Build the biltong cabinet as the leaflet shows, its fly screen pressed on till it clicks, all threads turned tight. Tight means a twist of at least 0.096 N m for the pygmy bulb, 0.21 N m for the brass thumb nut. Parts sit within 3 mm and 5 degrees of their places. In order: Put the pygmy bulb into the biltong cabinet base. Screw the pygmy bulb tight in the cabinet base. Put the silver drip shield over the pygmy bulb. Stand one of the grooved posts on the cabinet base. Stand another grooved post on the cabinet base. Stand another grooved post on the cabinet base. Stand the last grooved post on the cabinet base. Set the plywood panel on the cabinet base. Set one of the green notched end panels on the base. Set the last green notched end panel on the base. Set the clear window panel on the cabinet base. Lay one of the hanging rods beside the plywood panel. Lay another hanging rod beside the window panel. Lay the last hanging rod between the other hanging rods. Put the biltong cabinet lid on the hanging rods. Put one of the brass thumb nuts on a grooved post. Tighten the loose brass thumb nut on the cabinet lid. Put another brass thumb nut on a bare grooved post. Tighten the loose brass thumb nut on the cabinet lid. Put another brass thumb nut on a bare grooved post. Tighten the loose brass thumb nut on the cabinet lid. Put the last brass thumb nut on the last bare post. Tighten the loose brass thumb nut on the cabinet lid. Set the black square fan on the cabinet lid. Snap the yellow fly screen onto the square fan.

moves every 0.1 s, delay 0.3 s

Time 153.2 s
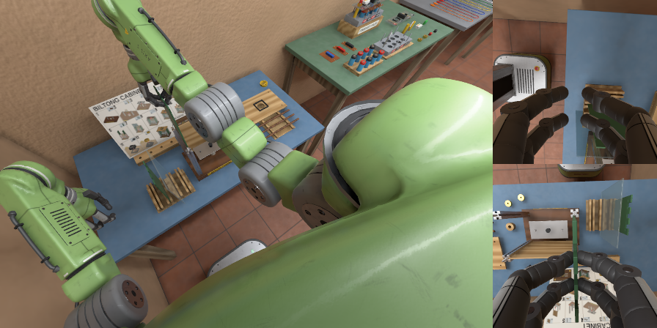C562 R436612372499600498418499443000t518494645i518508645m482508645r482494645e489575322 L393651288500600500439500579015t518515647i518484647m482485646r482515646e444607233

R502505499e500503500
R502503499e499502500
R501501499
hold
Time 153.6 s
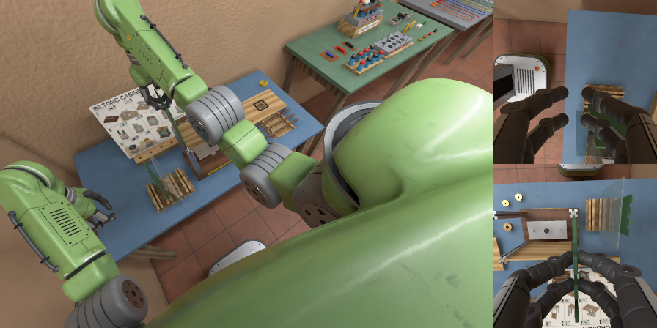C562 R435615372499600499418499443000t518494645i518508645m482508645r482494645e489576322 L393651288500600500439500579015t518515647i518484647m482485646r482515646e444607233

hold
hold
R502506499
R502516499
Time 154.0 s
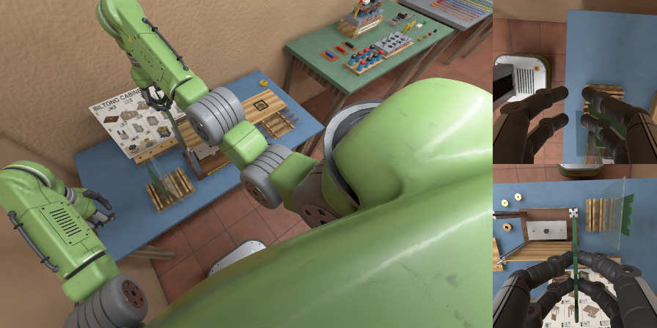C562 R435616372499600498418499443000t518494645i518508645m482508645r482494645e489577322 L393651288500600500439500579015t518515647i518484647m482485646r482515646e444607233

R502529499
R501538499
R501543499e504528498
R501543499
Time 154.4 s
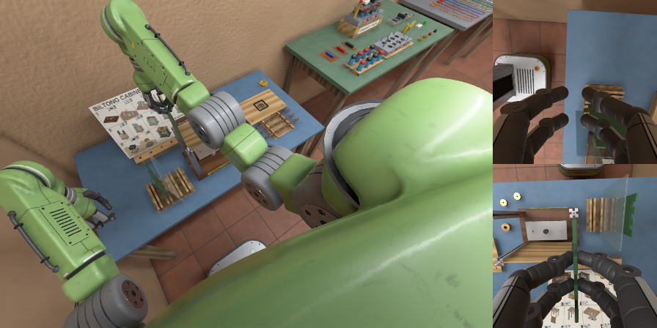C562 R435621372499600499418499443000t518494645i518508645m482508645r482494645e489579322 L393651288500600500439500579015t518515647i518484647m482485646r482515646e444607233

R502543499
R502543499
R502543499
R501542499
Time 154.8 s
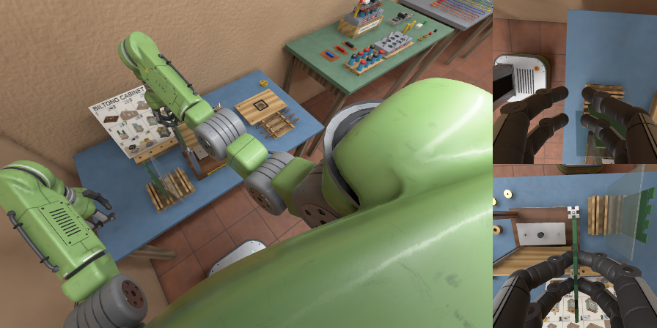C562 R435639372500600498418499443000t518494645i518508645m482508645r482494645e490591321 L393651288500600500439500579015t518515647i518484647m482485646r482515646e444607233

R501538499
R501533499
R501525499
R502517499
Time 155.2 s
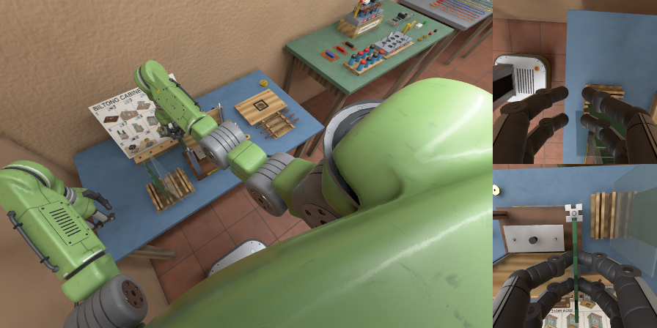C562 R435658372500600498418499443000t518494645i518508645m482508645r482494645e491601320 L393651288500600500439500579015t518515647i518484647m482485646r482515646e444607233

R502511499
R502508499
R501504499
hold
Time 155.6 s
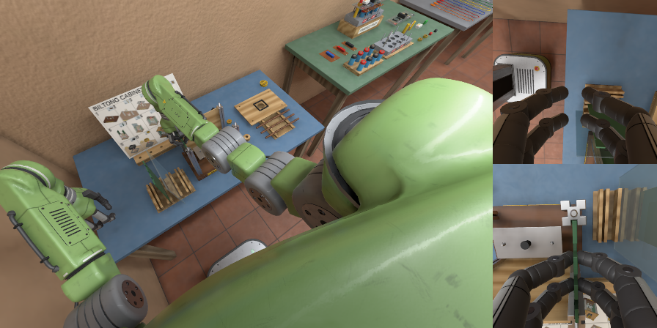C562 R435668372499600498418499443000t518494645i518508645m482508645r482494645e492605319 L393651288500600500439500579015t518515647i518484647m482485646r482515646e444607233

hold
hold
R502500499t500514492i500476487m500477487r500522488
R502499499t500499500i500499500m500499500r500501500
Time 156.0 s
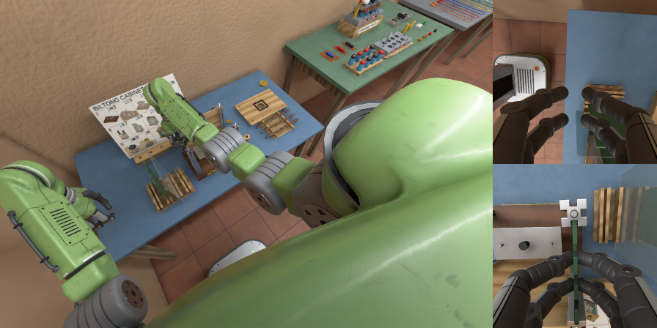C562 R435669373499600499418499443000t518494645i518508645m482508645r482494645e491606320 L393651288500600500439500579015t518515647i518484647m482485646r482515646e444607233

R502498499i500501500m500501500r500499500
R501498499t500499500i500501500m500501500r500499500
R501498499t500499499i500501499m500501499r500499499
Rt500498499i500502499m500502499r500498499
Rt500494500i500506500m500505500r500494500
Rt500494501m500505501r500494501
Ri500504501r500495501
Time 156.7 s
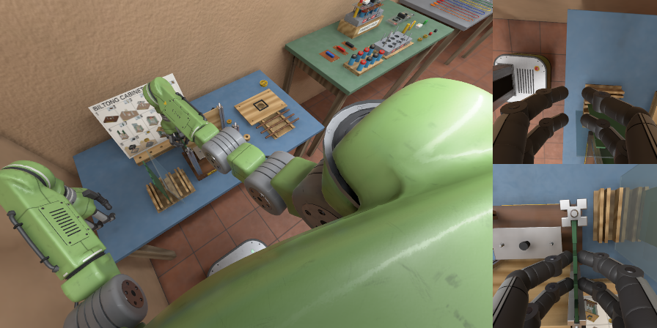C562 R435669372499600498418499443003t518491646i518510646m482510646r482491646e492606319 L393651288500600500439500579015t518515647i518484647m482485646r482515646e444607233

Rt500498501
hold
hold
R502490499
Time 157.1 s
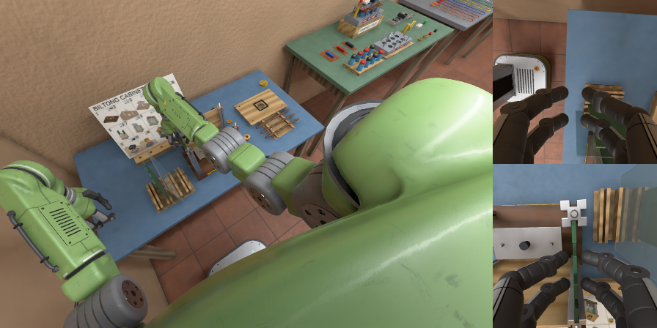C562 R435669372499600499418499443015t518485646i518516646m482515646r482485646e492606319 L393651288500600500439500579015t518515647i518484647m482485646r482515646e444607233

R502480499
R501468500
R500461499r500501500
R497462493r500500501
R492471484500500500500r500499500
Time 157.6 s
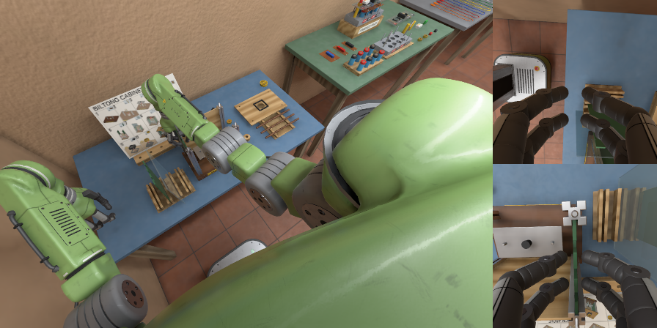C562 R435665372499600499418499443016t518484646i518516646m482515646r482485646e492605319 L393651288500600500439500579015t518515647i518484647m482485646r482515646e444607233

R485487474r500499500
R478501465
R472512456500499499500
R468517450
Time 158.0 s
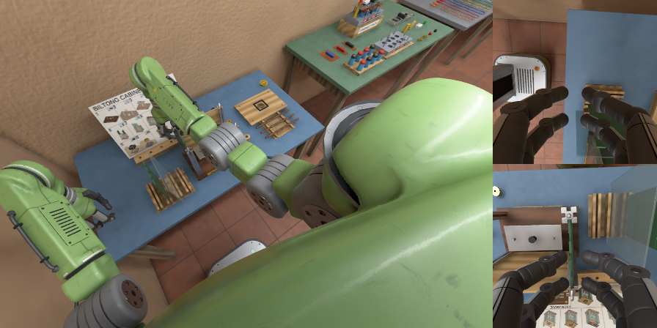C562 R433650369499600499418498443016t518484646i518516646m482515646r482484647e490600318 L393651288500600500439500579015t518515647i518484647m482485646r482515646e444607233

R468517450r500501500
R471513453501500500500
R476508461
R482505469500499501500
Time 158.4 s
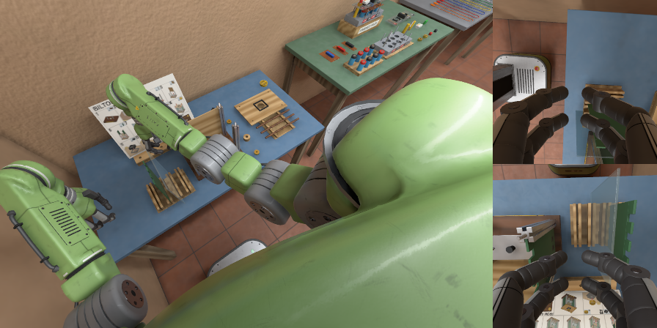C562 R422654352500600499418500442016t518484646i518516646m482515646r482484647e486603310 L393651288500600500439500579015t518515647i518484647m482485646r482515646e444607233

R488502480
R494501488
R498500494
hold
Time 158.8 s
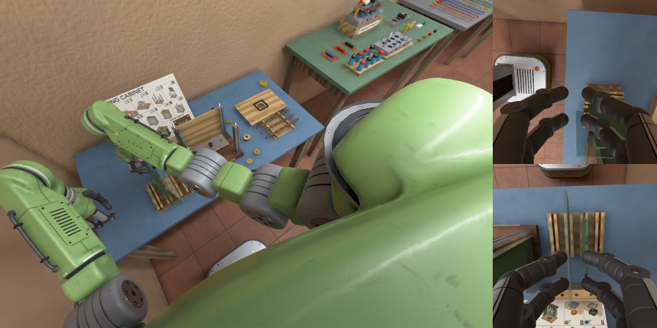C562 R411658335500600500419500442016t518484646i518516646m482515646r482485647e481605302 L393651288500600500439500579015t518515647i518484647m482485646r482515646e444607233

hold
hold
hold
R502499500
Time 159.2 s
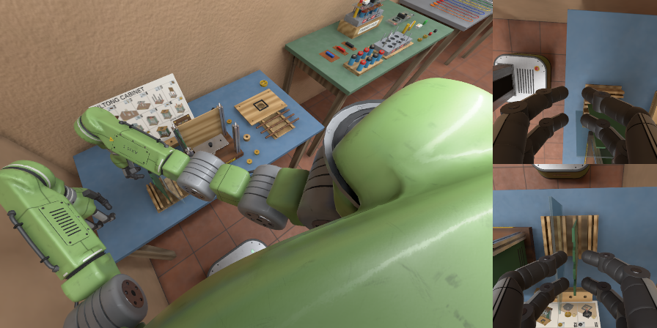C562 R409659332500600500419500441016t518484646i518516646m482515646r482485647e479605300 L393651288500600500439500579015t518515647i518484647m482485646r482515646e444607233

R502499501
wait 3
R500506503499500501500
R498514507498500502500
R498519507498500503500
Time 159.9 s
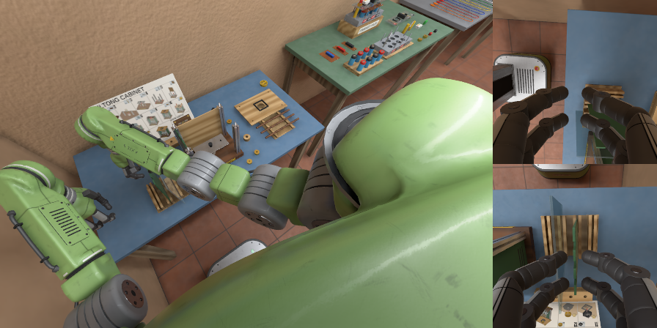C562 R409659332500600500419500441016t518484646i518516646m482515646r482485647e479605301 L393651288500600500439500579015t518515647i518484647m482485646r482515646e444607233

R499520505
R500520502
R501519500t500502500i500498500m500498500r500503500
R502515499t500505500i500496500m500496500r500505500
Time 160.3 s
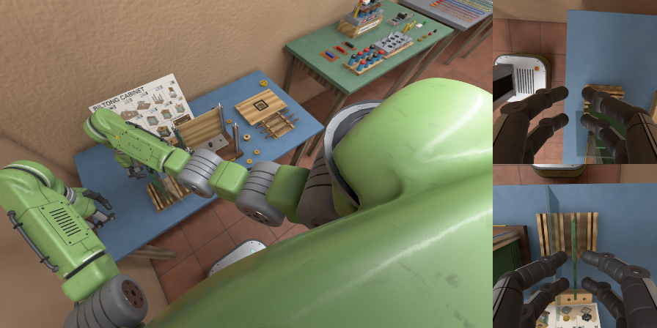C562 R408665335497600497419496441016t518484646i518516646m482515646r482485647e479605302 L393651288500600500439500579015t518515647i518484647m482485646r482515646e444607233

R502511499m500496500r500505500
R502506500t500505500i500496500m500495500r500505500
Rt500505500i500496500m500495500r500505500
Ri500496500m500495500r500505500
